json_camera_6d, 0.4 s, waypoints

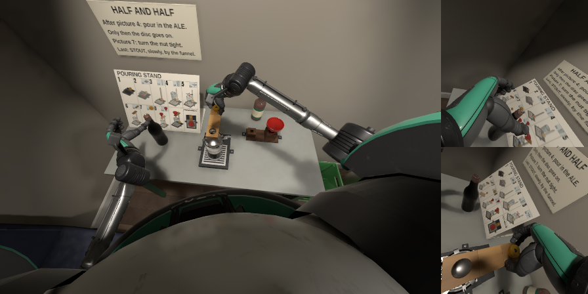R -19 -160 610, 1 47 89, -65 -67 36, 40, tips 15 19 125, 24 74 126, 6 74 125, -10 40 61, -21 40 56. L -312 -86 519, 11 -71 70, 99 10 -5, 88, tips 15 5 124, 21 -98 126, 4 -98 125, -13 -98 121, -28 -97 106. Base. Head -14 60. Camera 704, 0 -49 -87
{"right": {"position": [-0.019, -0.160, 0.610], "rotation": [-0.759, 0.580, -0.296, -0.651, -0.668, 0.359], "gripper": 0.040, "thumb": [0.015, 0.019, 0.125], "index": [0.024, 0.074, 0.126], "middle": [0.006, 0.074, 0.125], "ring": [-0.010, 0.040, 0.061], "little": [-0.021, 0.040, 0.056]}, "left": {"position": [-0.312, -0.086, 0.519], "rotation": [0.035, -0.700, -0.713, 0.994, 0.101, -0.050], "gripper": 0.088, "thumb": [0.015, 0.005, 0.124], "index": [0.021, -0.098, 0.126], "middle": [0.004, -0.098, 0.125], "ring": [-0.013, -0.098, 0.121], "little": [-0.028, -0.097, 0.106]}, "base": [0.000, 0.000, 0.000], "head": [-0.240, 1.054]}

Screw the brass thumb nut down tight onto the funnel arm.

{"right": {"position": [-0.018, -0.161, 0.611], "rotation": [0.013, 0.886, -0.464, -1.000, 0.013, -0.003], "gripper": 0.040, "thumb": [0.015, 0.019, 0.125], "index": [0.024, 0.074, 0.126], "middle": [0.006, 0.074, 0.125], "ring": [-0.010, 0.040, 0.066], "little": [-0.021, 0.039, 0.059]}, "left": {"position": [-0.312, -0.086, 0.519], "rotation": [0.035, -0.700, -0.713, 0.994, 0.100, -0.050], "gripper": 0.088, "thumb": [0.015, 0.004, 0.124], "index": [0.021, -0.097, 0.125], "middle": [0.004, -0.099, 0.125], "ring": [-0.013, -0.098, 0.121], "little": [-0.028, -0.098, 0.106]}, "base": [0.000, 0.000, -0.001], "head": [-0.239, 1.051]}
